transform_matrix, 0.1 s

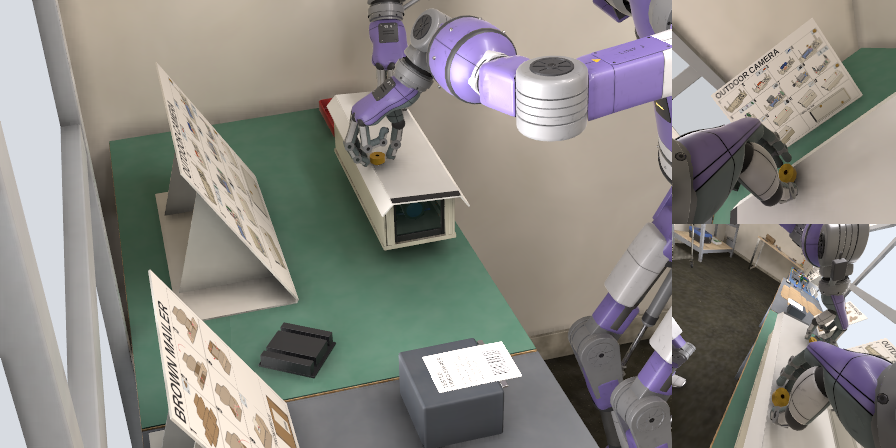R 433 -225 125, 0 -1 -100, 24 97 -1, 29, tips 15 25 124, 24 69 125, 7 69 126, -10 40 66. L 525 -36 126, -1 0 -100, -100 1 1, 29, tips 15 -25 124, 24 -69 125, 7 -69 125, -10 -40 66. Base. Camera 900 1457 959, -17 -83 -53, -97 23 -6
right matrix: -0.971 0.238 -0.004 0.433 0.238 0.971 -0.006 -0.225 0.003 -0.007 -1.000 0.125; gripper: 0.029; thumb: 0.015 0.025 0.124; index: 0.024 0.069 0.125; middle: 0.007 0.069 0.126; ring: -0.010 0.040 0.066
left matrix: -0.013 -1.000 -0.007 0.525 -1.000 0.013 -0.005 -0.036 0.005 0.007 -1.000 0.126; gripper: 0.029; thumb: 0.015 -0.025 0.124; index: 0.024 -0.069 0.125; middle: 0.007 -0.069 0.125; ring: -0.010 -0.040 0.066
base: 0.000 0.000 0.000

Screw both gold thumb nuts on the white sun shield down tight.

right matrix: -0.968 -0.250 -0.004 0.434 -0.250 0.968 0.000 -0.224 0.003 0.001 -1.000 0.126; thumb: 0.015 0.024 0.124
left matrix: 0.468 -0.884 -0.005 0.526 -0.884 -0.468 0.001 -0.035 -0.003 0.004 -1.000 0.126; middle: 0.006 -0.069 0.125; ring: -0.010 -0.040 0.065
